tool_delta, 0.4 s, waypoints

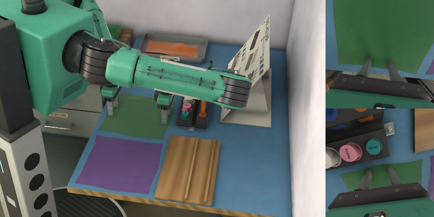R 15 1145 1458, 0 100 0, -23 0 -97, 50. L -192 1145 1508, 0 100 0, -24 0 -97, 50. Base. Camera 1158, 0 60 80, 100 0 0

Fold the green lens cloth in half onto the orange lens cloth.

R500500502499500501495 L500500502500500500495 B500500500
